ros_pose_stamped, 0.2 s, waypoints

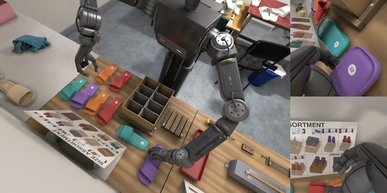R 559 -126 1167, -5 48 -88, 91 -34 -24, 28, tips 13 19 104, 20 60 105, 5 60 106, -8 34 55, -18 33 50. L 552 310 829, 17 3 -98, -16 99 0, 69, tips 13 1 105, 20 -81 105, 6 -82 105, -8 -34 54, -18 -33 48. Base. Camera 759 282 1690, -44 -26 -86, -65 75 11
right_pose: {position: {x: 0.5586, y: -0.1255, z: 1.1669}, orientation: {x: -0.812, y: -0.528, z: -0.114, w: 0.220}}
right_gripper: {position: 0.0285}
right_thumb: {thumb_x: 0.0128, thumb_y: 0.0192, thumb_z: 0.1040}
right_index: {index_x: 0.0198, index_y: 0.0600, index_z: 0.1050}
right_middle: {middle_x: 0.0051, middle_y: 0.0605, middle_z: 0.1056}
right_ring: {ring_x: -0.0083, ring_y: 0.0340, ring_z: 0.0553}
right_little: {little_x: -0.0179, little_y: 0.0331, little_z: 0.0503}
left_pose: {position: {x: 0.5524, y: 0.3096, z: 0.8291}, orientation: {x: -0.082, y: 0.993, z: 0.007, w: 0.087}}
left_gripper: {position: 0.0695}
left_thumb: {thumb_x: 0.0128, thumb_y: 0.0010, thumb_z: 0.1046}
left_index: {index_x: 0.0196, index_y: -0.0805, index_z: 0.1051}
left_middle: {middle_x: 0.0056, middle_y: -0.0815, middle_z: 0.1050}
left_ring: {ring_x: -0.0084, ring_y: -0.0337, ring_z: 0.0542}
left_little: {little_x: -0.0177, little_y: -0.0328, little_z: 0.0485}
base: {forward: 0.0000, left: 0.0000, turn_left: 0.000}

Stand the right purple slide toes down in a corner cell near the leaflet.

right_pose: {position: {x: 0.5673, y: -0.0764, z: 1.1871}, orientation: {x: -0.847, y: -0.434, z: -0.145, w: 0.271}}
right_gripper: {position: 0.0303}
right_thumb: {thumb_x: 0.0129, thumb_y: 0.0181, thumb_z: 0.1039}
right_index: {index_x: 0.0198, index_y: 0.0609, index_z: 0.1051}
right_middle: {middle_x: 0.0051, middle_y: 0.0607, middle_z: 0.1059}
right_ring: {ring_x: -0.0084, ring_y: 0.0341, ring_z: 0.0556}
right_little: {little_x: -0.0177, little_y: 0.0331, little_z: 0.0507}
left_pose: {position: {x: 0.5456, y: 0.3058, z: 0.8951}, orientation: {x: -0.096, y: 0.992, z: -0.002, w: 0.084}}
left_gripper: {position: 0.0545}
left_thumb: {thumb_x: 0.0128, thumb_y: -0.0160, thumb_z: 0.1056}
left_index: {index_x: 0.0196, index_y: -0.0715, index_z: 0.1061}
left_middle: {middle_x: 0.0056, middle_y: -0.0715, middle_z: 0.1050}
left_ring: {ring_x: -0.0084, ring_y: -0.0337, ring_z: 0.0522}
left_little: {little_x: -0.0167, little_y: -0.0328, little_z: 0.0465}
base: {forward: 0.0001, left: 0.0000, turn_left: 0.000}
